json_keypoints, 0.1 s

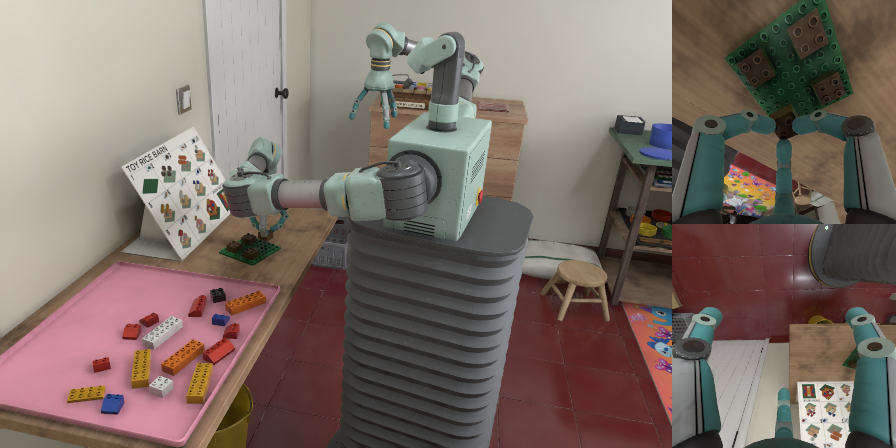R 327 -428 331, 0 0 -100, 35 94 0, 142, tips 0 -82 147, 71 41 147, -71 41 147. L 509 -38 57, 0 0 -100, 99 -16 0, 22, tips 0 19 132, 17 -9 132, -17 -10 132. Base. Camera -251 1230 777, 36 -83 -42, -91 -41 3
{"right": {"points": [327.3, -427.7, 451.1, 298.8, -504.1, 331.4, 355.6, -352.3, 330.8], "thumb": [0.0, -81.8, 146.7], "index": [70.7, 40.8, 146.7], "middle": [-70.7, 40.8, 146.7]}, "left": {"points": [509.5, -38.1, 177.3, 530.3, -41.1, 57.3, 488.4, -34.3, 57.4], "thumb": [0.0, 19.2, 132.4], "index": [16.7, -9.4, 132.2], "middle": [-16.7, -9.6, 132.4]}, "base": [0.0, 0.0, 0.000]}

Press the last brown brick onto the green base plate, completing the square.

{"right": {"points": [327.1, -427.8, 451.0, 298.7, -504.3, 331.4, 355.6, -352.5, 330.6]}, "left": {"points": [509.4, -37.9, 175.6, 523.1, -39.7, 55.6, 495.5, -35.2, 55.6], "thumb": [0.0, 12.9, 128.7], "index": [9.3, -4.9, 127.7], "middle": [-9.3, -5.0, 127.9]}, "base": [0.0, -0.2, 0.000]}
